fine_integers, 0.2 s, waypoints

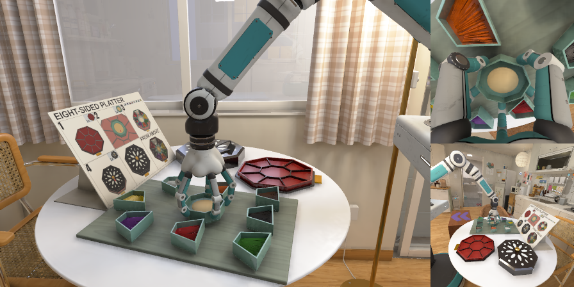R 613 128 780, 1 0 -100, -14 99 0, 91, tips 0 -51 146, 51 -17 146, 31 44 147, -33 44 146, -50 -15 146. Base. Camera 385 729 1138, 30 -91 -30, -95 -30 -2
61321,12849,78003,-2177,31279,-65,9093,0,-5136,14619,5116,-1742,14613,3129,4352,14650,-3318,4440,14620,-5006,-1539,14627,0,0,0

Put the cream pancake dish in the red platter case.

61198,12643,80697,-2179,31276,-66,7649,0,-1961,13557,868,-228,12925,392,592,12782,-422,738,12920,-722,-278,12843,2,5,4
